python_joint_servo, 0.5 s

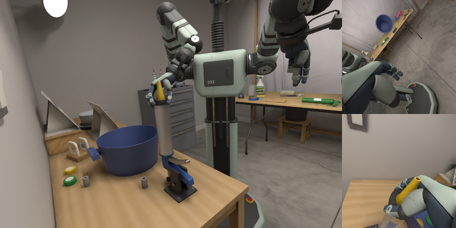R joints 151 3 38 123 63 -5 92, 508 -181 332, 49 13 -86, 26 -97 0, 39, tips 16 14 105, 19 62 105, 6 71 106, -11 71 102. L joints 134 2 1 64 -57 -113 -150, 493 225 375, -1 -1 -100, 87 -49 -1, 46, tips 13 -10 104, 20 -69 105, 5 -68 105, -8 -34 56. Torso joints 762. Base. Camera 1051 31 433, -92 -30 -24, -29 95 -10
right.servo_j([2.641, 0.048, 0.660, 2.140, 1.099, -0.080, 1.607])
right.gripper.move(0.039)
right.move_thumb(0.016, 0.014, 0.105)
right.move_index(0.019, 0.062, 0.105)
right.move_middle(0.006, 0.071, 0.106)
right.move_ring(-0.011, 0.071, 0.102)
left.servo_j([2.332, 0.043, 0.015, 1.114, -0.996, -1.978, -2.612])
left.gripper.move(0.046)
left.move_thumb(0.013, -0.010, 0.104)
left.move_index(0.020, -0.069, 0.105)
left.move_middle(0.005, -0.068, 0.105)
left.move_ring(-0.008, -0.034, 0.056)
torso.move(0.762)
base.move(0.000, 0.000, 0.000)

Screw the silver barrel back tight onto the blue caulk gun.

right.servo_j([2.651, 0.049, 0.668, 2.155, 1.108, -0.110, 1.619])
right.gripper.move(0.033)
right.move_thumb(0.016, 0.012, 0.105)
right.move_index(0.019, 0.064, 0.105)
right.move_middle(0.006, 0.073, 0.106)
right.move_ring(-0.011, 0.073, 0.102)
left.servo_j([2.330, 0.043, 0.015, 1.111, -0.995, -1.979, -2.612])
left.move_thumb(0.012, -0.010, 0.104)
left.move_ring(-0.008, -0.034, 0.055)
